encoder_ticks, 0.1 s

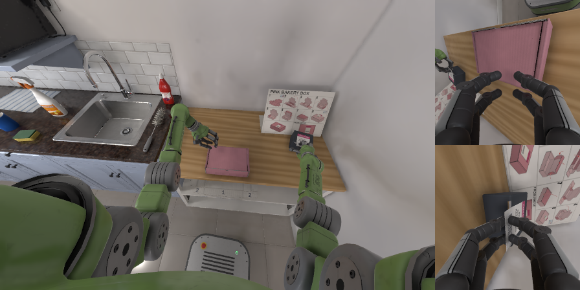R joints 21 4 54 16 28 -18 -22, 722 -415 880, 84 -21 -50, 48 -12 87, 0, tips 19 -6 146, 18 8 147, -18 9 146, -18 -6 146. L joints 8 11 56 31 79 -124 -46, 594 124 952, 3 -57 -82, -5 82 -57, 20, tips 18 18 146, 18 -18 147, -18 -18 146, -18 18 147. Torso joints 762. Base. Camera 108 12 1600, 59 10 -80, 17 -99 0
2287,2096,2666,2230,2367,1845,1799,0,19,-6,146,18,8,147,-18,9,146,-18,-6,146,2139,2176,2685,2401,2943,639,1524,20,18,18,146,18,-18,147,-18,-18,146,-18,18,147,762,0,0,2048

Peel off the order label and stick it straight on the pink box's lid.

2287,2092,2673,2228,2364,1842,1804,0,19,-3,145,18,0,144,-18,2,143,-18,2,143,2137,2173,2688,2403,2941,641,1527,20,18,18,146,18,-18,146,-18,-17,146,-18,18,147,762,0,0,2048
